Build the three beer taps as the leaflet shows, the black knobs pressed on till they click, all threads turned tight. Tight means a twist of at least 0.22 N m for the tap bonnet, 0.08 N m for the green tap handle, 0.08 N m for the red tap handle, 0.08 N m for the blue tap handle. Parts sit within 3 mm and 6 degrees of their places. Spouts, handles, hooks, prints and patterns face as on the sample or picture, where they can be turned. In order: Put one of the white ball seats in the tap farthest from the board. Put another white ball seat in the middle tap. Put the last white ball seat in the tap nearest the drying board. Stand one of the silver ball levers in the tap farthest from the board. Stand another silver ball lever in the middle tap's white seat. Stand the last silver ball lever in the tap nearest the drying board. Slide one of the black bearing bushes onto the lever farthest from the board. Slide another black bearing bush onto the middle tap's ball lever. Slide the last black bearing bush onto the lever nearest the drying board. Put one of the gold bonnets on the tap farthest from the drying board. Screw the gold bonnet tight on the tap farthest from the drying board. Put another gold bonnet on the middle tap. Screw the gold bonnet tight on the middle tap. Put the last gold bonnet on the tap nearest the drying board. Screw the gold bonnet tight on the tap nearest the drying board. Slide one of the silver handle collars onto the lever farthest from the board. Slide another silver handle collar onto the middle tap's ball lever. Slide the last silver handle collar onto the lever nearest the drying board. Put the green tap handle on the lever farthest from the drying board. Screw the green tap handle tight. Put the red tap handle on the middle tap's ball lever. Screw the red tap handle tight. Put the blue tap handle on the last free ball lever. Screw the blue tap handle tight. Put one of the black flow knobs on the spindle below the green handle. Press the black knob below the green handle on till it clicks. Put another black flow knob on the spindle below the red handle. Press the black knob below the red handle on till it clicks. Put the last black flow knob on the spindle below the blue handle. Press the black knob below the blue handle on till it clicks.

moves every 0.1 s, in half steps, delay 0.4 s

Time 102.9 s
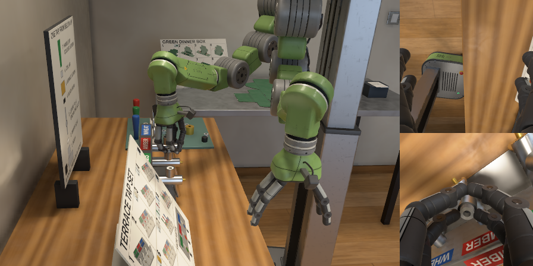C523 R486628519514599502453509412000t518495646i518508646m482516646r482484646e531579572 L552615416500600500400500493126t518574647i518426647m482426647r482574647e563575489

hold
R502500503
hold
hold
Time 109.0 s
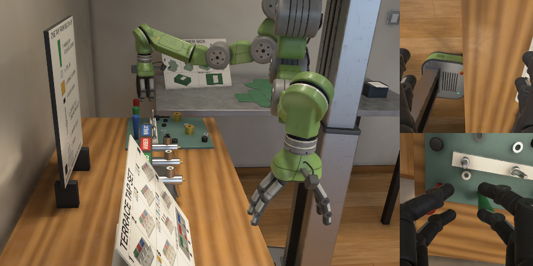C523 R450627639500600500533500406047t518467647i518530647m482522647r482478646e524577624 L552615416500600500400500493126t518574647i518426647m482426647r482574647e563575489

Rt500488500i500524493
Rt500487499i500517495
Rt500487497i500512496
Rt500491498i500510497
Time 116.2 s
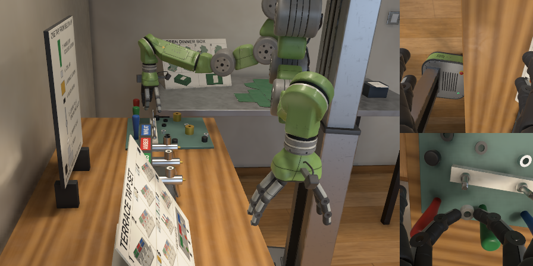C523 R454635641500600500533500406126t518421646i518598633m482516647r482485647e529583624 L552615416500600500400500493126t518574647i518426647m482426647r482574647e563575489

R503496500
R503486500
R501474502
R501468502
R503468498
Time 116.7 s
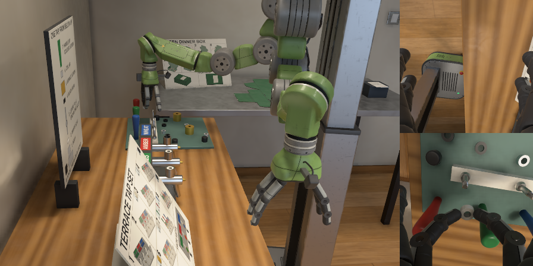C523 R454635641500600500533500406126t518421646i518598633m482516647r482485647e529583624 L552615416500600500400500493126t518574647i518426647m482426647r482574647e563575489

R508476484
R514486466500502500500
R523490439500504500500
R531490414500506500500
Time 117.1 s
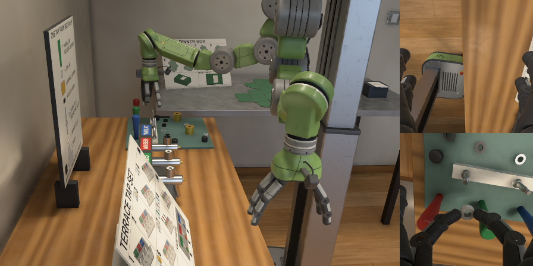C523 R454630641500600500533500406126t518421646i518598633m482516647r482485647e529580624 L552615416500600500400500493126t518574647i518426647m482426647r482574647e563575489

R536490397500508500500
R539492388499508498500
R539492385499508498500
R539492385499508498500
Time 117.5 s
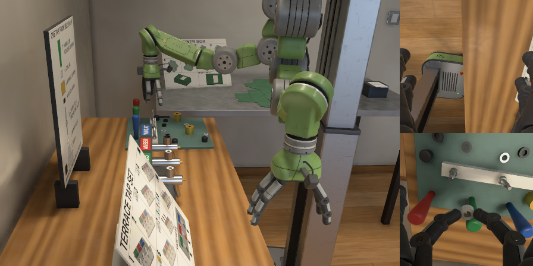C523 R459626627500600500530501405126t518421646i518598633m482516647r482485647e534582619 L552615417500600500400500493126t518574647i518426647m482426647r482574647e563575489

R539494385497508500500
R540494387497508500500e520502467
R540494387499508498500
R539494385499508498500
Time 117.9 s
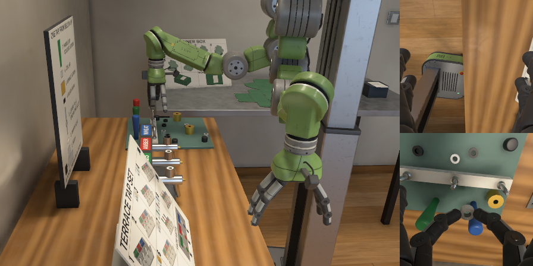C523 R467624602500600501524501403126t518421646i518598633m482516647r482485647e541584610 L552615416500600500400500493126t518574647i518426647m482426647r482574647e563575489

R539494385497508500500
R539492388497508500500
R536494400497508500500
R530494415497506500500
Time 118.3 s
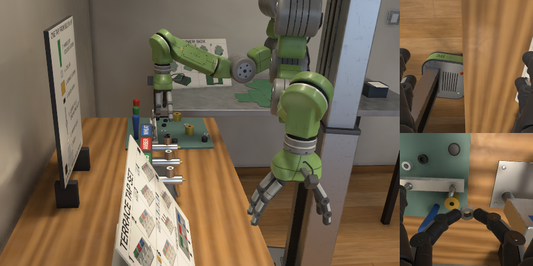C523 R474623580500600501519501402126t518421646i518598633m482516647r482485647e544584602 L552615416500600500400500493126t518574647i518426647m482426647r482574647e563575489

R521496443497504500500
R512498467
R507498487
Re504472502
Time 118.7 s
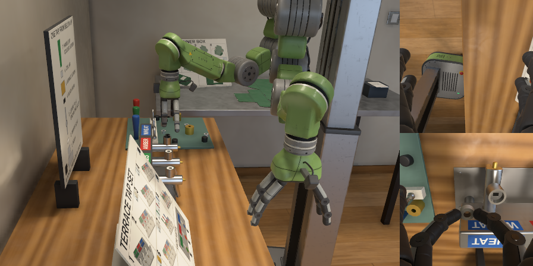C523 R482622556500600500513501401126t518421646i518598633m482516647r482485647e543585594 L552615416500600500400500493126t518574647i518426647m482426647r482574647e563575489

hold
hold
R502508503497500500500
R502518503496502501500
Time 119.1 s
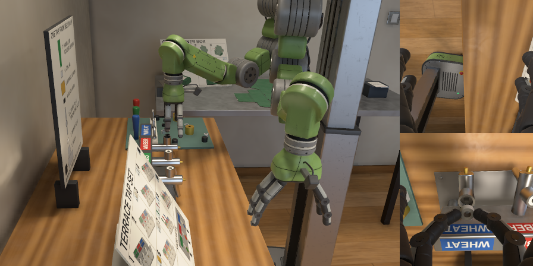C523 R484622549500600500511500401126t518422646i518598633m482516647r482485647e543585592 L552615416500600500400500493126t518574647i518426647m482426647r482574647e563575489

R502522503494500499500
R502520506494500499500e506510508
R502512506e505504506
Re501502502
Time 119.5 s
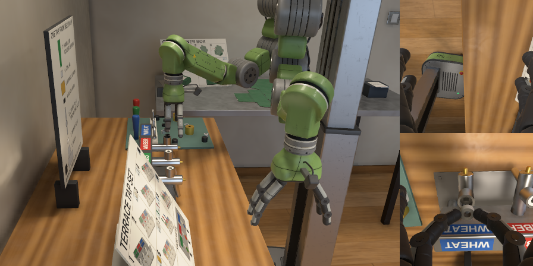C523 R484624549500600498511498401126t518422646i518598633m482516647r482485647e544587593 L552615416500600500400500493126t518574647i518426647m482426647r482574647e563575489

hold
hold
R500500500
R500502500
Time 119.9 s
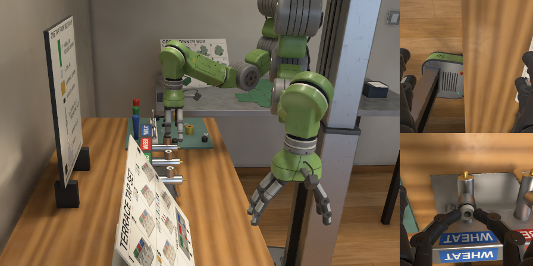C523 R484627549501600496511496401126t518422646i518598633m482516647r482485647e545588594 L552615416500600500400500493126t518574647i518426647m482426647r482574647e563575489

R503502500
hold
R502502503
hold
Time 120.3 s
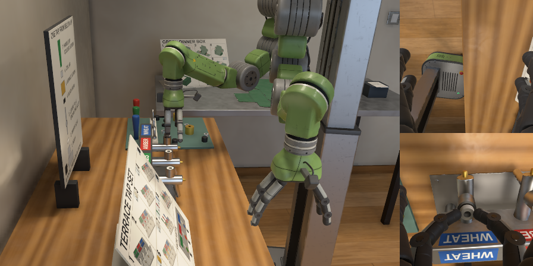C523 R484627549500600496511496401126t518422646i518598633m482516647r482485647e544588594 L552615416500600500400500493126t518574647i518426647m482426647r482574647e563575489

R501502502
hold
hold
hold
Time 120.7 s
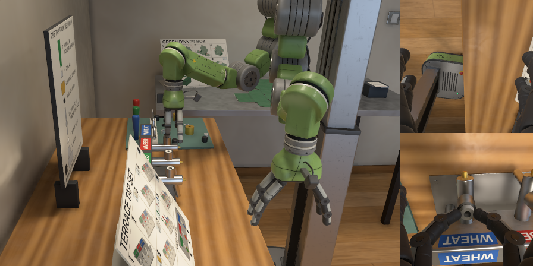C523 R484628549500600496511496401126t518422646i518598633m482516647r482485647e545589594 L552615416500600500400500493126t518574647i518426647m482426647r482574647e563575489

Rm500503500r500497500
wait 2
Rm500503500r500497500
Rm500504500r500496500
Rm500504500
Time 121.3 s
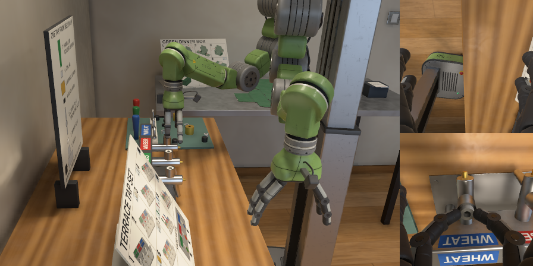C523 R484628549500600496511496401126t518422646i518598633m482517647r482484647e544589594 L552615416500600500400500493126t518574647i518426647m482426647r482574647e563575489

hold
hold
hold
R502488506t500510501i500470514m500497500r500501500
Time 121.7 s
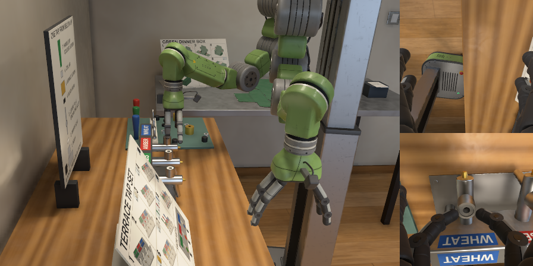C523 R484628549500600496511496401126t518422646i518598633m482521647r482480647e544589594 L552615416500600500400500493126t518574647i518426647m482426647r482574647e563575489

R498476514t500515501i500465514
R488476540t500514501i500468511
R477484571503498500500t500513500i500482503
R469498596t500514500i500487501
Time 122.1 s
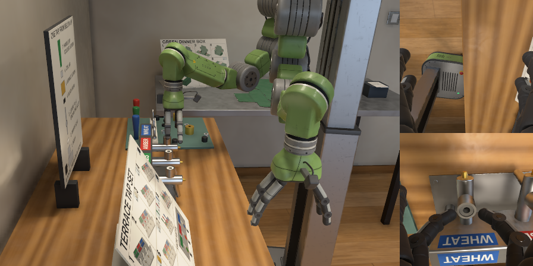C523 R484627550500600496511496401126t518427647i518585641m482522647r482479647e544589594 L552615416500600500400500493126t518574647i518426647m482426647r482574647e563575489

R463510611503498500500t500516499i500488500
R462520617504498502500t500517500i500489500
R461528612506498501500t500514500i500489500
R467538597506498501500t500512500i500488500
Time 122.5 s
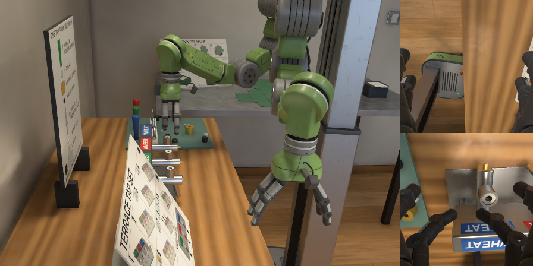C523 R478625566500600496512496401096t518446647i518558647m482520647r482480647e544586599 L552615416500600500400500493126t518574647i518426647m482426647r482574647e563575489

R475542575t500512500i500488500
R486538547t500512500i500488500
R496530521501498502500t500513500i500488500
R502516506t500511500i500488500
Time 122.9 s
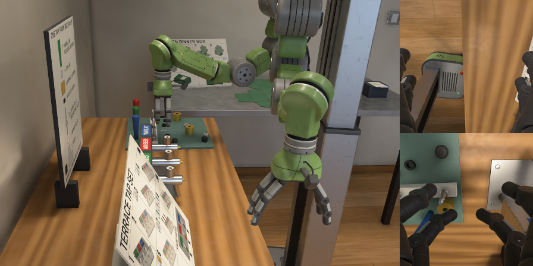C523 R471630587501600499513499401068t518462647i518546647m482520647r482480647e543588606 L552615416500600500400500493126t518574647i518426647m482426647r482574647e563575489

R503504500t500506500i500488500
Rt500503500i500488500
Rt500509497i500489497m500489496r500512496
Rt500501500i500495500m500500499r500500499
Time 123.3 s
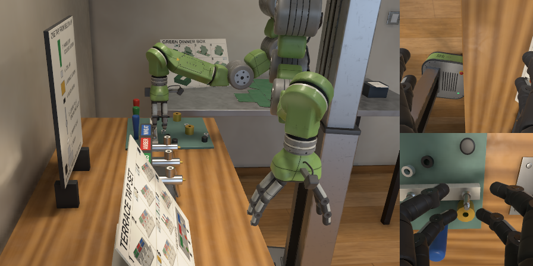C523 R469637593500600500514500401040t518477647i518532647m482520647r482480647e543591608 L552615416500600500400500493126t518574647i518426647m482426647r482574647e563575489

Ri500498500m500502500r500498500
Rt500496501r500494502
Rr500497501
hold
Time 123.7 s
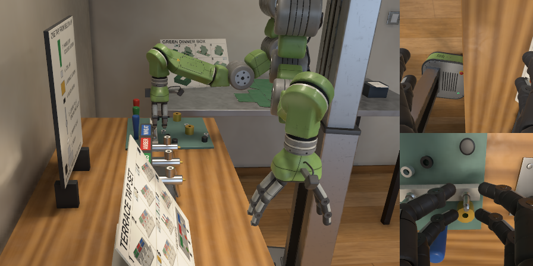C523 R469637593500600500514500401020t518484646i518520645m482514645r482486645e543591608 L552615416500600500400500493126t518574647i518426647m482426647r482574647e563575489

hold
R501508502
R501520502
R501530502
R501532502
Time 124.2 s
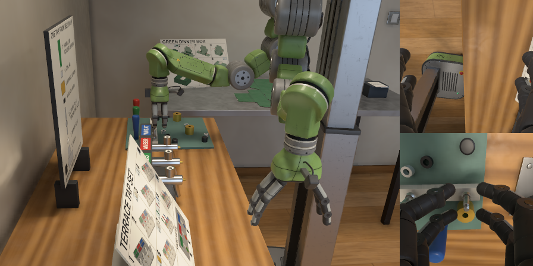C523 R469637593500600500514500401024t518480647i518520646m482520646r482480647e543591608 L552615416500600500400500493126t518574647i518426647m482426647r482574647e563575489

R502530503
R502524503
R503514500
R503504500
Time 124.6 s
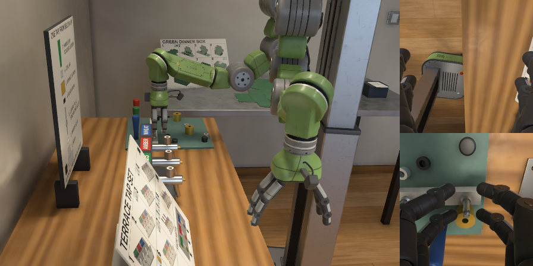C523 R469644593500600500514500401024t518480647i518520646m482520646r482480647e543594608 L552615416500600500400500493126t518574647i518426647m482426647r482574647e563575489

hold
hold
Rt500505500i500495500m500496500r500505500
hold
